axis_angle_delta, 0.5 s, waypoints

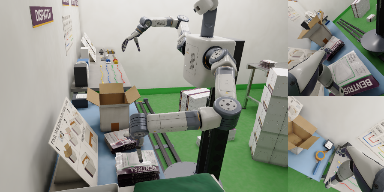R 411 -431 422, 0 0 -100, 100 0 0, 96, tips 15 -12 123, 21 106 124, 4 106 125, -13 107 122, -28 104 102. L 506 363 118, -1 0 -100, -1 100 0, 96, tips 15 36 106, 21 -130 107, 4 -130 108, -13 -130 104, -31 -125 83. Base. Camera 655 1118 702, -21 -90 -38, -98 21 3

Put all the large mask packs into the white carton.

right position: 0.6 0.3 -0.9; rotation: 0.47 -0.81 0.34 1.5; thumb: 0.0 0.5 0.1; index: 0.0 -0.5 0.1; middle: 0.0 -0.5 0.0; ring: 0.0 -0.5 0.0; little: 0.0 -0.4 0.2
left position: 0.0 0.5 -1.0; rotation: -0.03 -0.69 -0.73 0.7; thumb: 0.0 0.0 0.1; index: 0.0 0.0 0.0; middle: 0.0 0.0 0.0; ring: 0.0 0.0 0.0
base: 0.0 0.0 0.0
